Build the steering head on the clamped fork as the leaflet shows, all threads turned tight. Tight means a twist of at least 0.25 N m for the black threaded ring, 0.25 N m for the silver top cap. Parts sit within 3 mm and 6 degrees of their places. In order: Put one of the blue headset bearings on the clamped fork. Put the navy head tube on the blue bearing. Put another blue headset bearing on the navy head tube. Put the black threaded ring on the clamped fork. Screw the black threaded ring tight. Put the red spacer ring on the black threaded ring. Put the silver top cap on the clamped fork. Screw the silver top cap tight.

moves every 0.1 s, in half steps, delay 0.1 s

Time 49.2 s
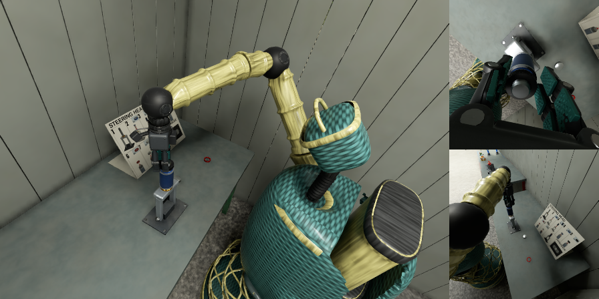C541 R472641381505600501490500599047e560565459

hold
hold
R500502500500500500510
R500500500
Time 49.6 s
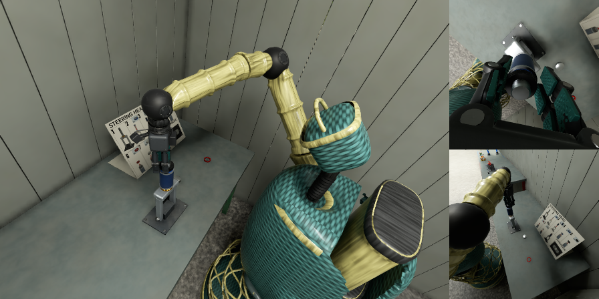C541 R472641381505600501490500599047e560565459

R507498501501500502500
R513498501500500504500
R518498501499500507500
R518500501499498507500
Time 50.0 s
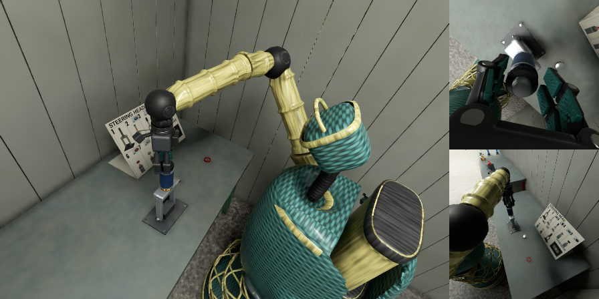C541 R474641382503600501490500599057e562564460

R513500501499496503500
R504500500500488500500
R498500501500450500500
R498500501500412500500
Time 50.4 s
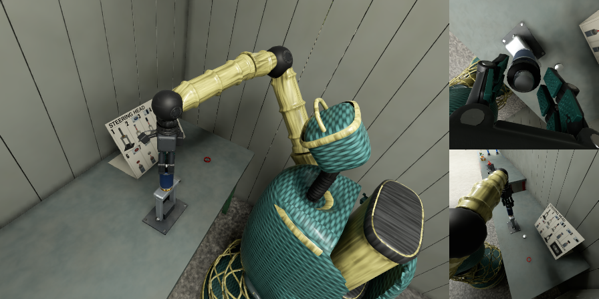C541 R476641382500600500480500598057e564564462

R499502503500396500500
R500502500500396500500
R501500497500394500500
R500500500500392500500
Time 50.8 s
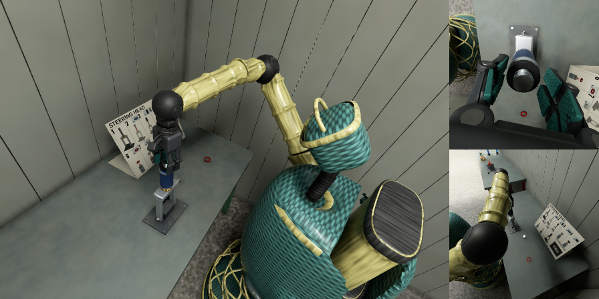C541 R476641382500600500417500555057e557576471

R498502501502394499500
R500502500502394499500
R500502500500394500500
R500502500500394500500
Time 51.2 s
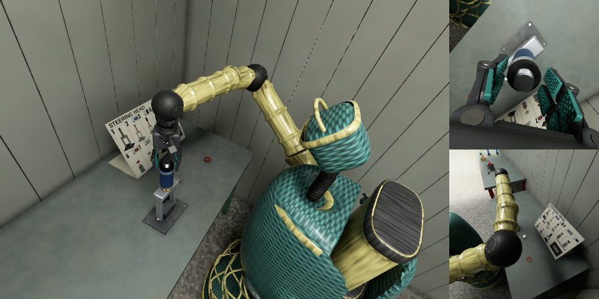C541 R476641382500600500403500478057e550589477

R500502500500392500500
R499500498502394499500
R500500500502394499500
R500502500500394500500
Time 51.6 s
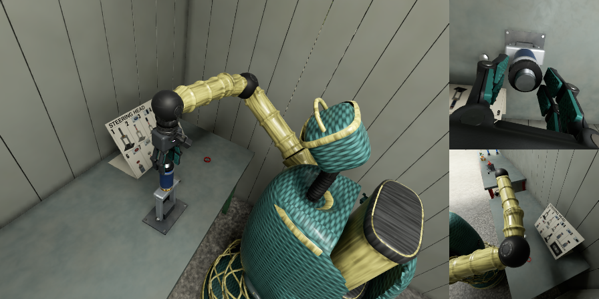C541 R476641382500600500449500414057e544602480

R500502500500394500500
R500500500500392500500
R500500500502392499500
R500502500502402499485
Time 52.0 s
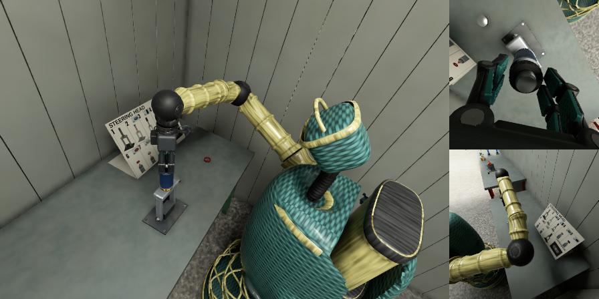C541 R476641382500600500529499404057e538613482

R499500498500442500500
R501500497500488500500e507484501
R499500503501534502500e527446501
R498500505501566502500
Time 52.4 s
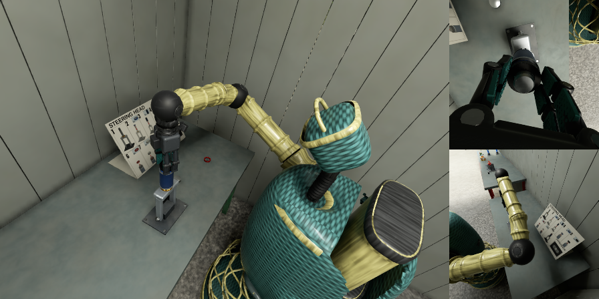C541 R476642381501600500557499418047e536616481

R500500504502584499500
R499500503502598499492
R499498503500608500500
R499498503500610500500
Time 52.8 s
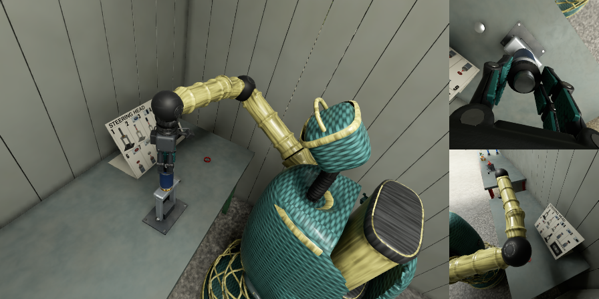C541 R476642381500600499495500400047e542605481

R499498503502610499500
R499498503502610499500
R499498503500610500500
R499498503500610500500
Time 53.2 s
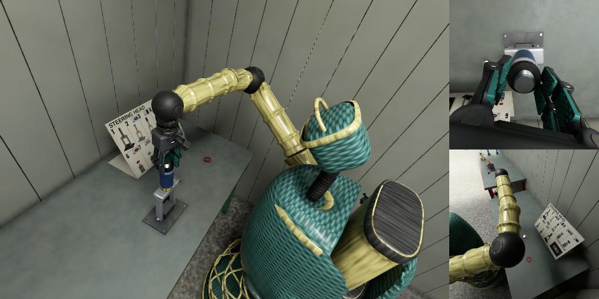C541 R476642381500600499424500435047e548593478

R499498503502608499500
R498498501502602499500
R498498501502596499500e523456477
R498498501500598500500
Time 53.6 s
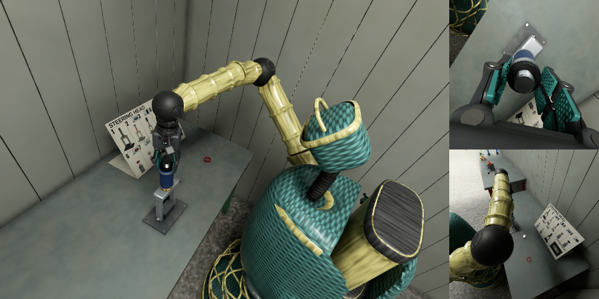C541 R476642382500600500400500508047e555581474

R498498501500606500500
R498498501500608500500
R498498501500610500500
R498498501500610500500
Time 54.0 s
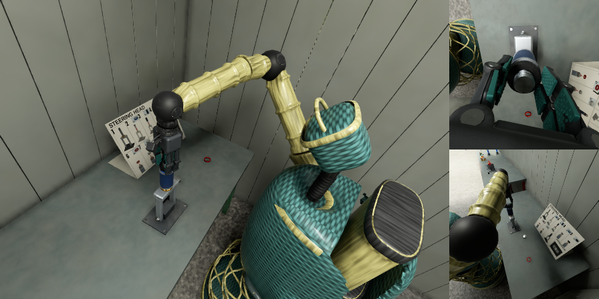C541 R476642382500600500435500576047e561570467

R499496498500604500511
R499496498500566500500
R498496501500516500500
R499500503500460500500
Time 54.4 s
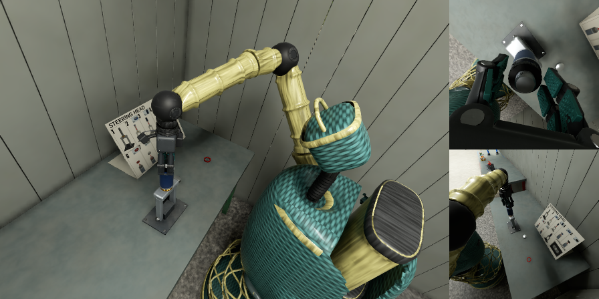C541 R476642381500600500489500599058e567559457

R499502503500416500500
R501502502500396500500
R500500500500392500500
R500500500500394500500
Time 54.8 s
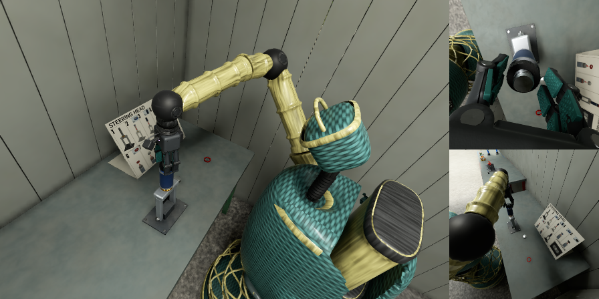C541 R476642382500600500432500573058e562568466

R500502500500396500500
R500502500500394500500
R500500500502394499500
R500500500502394499500
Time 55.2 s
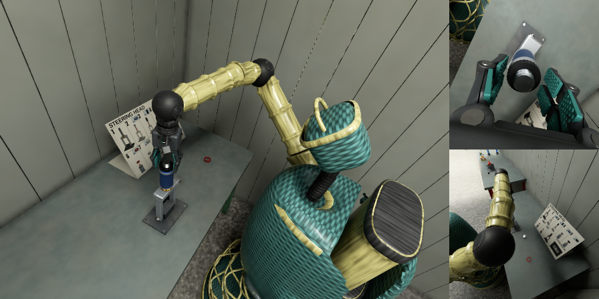C541 R476642382500600500400500501058e554582474

R500502500500394500500
R498502501500394500500
R500502500500394500500
R501500497500394500500
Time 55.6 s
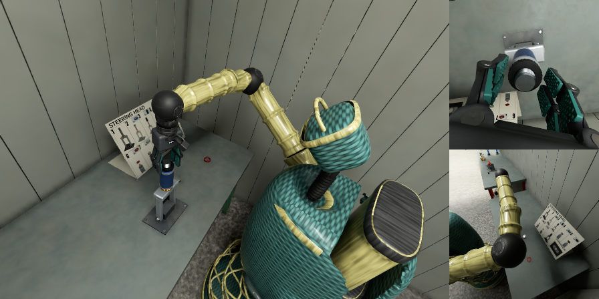C541 R476642382500600500431500428058e547595479

R500500500502394499500
R500500500503394501500
R499502498500394500500
R500502500500394500500
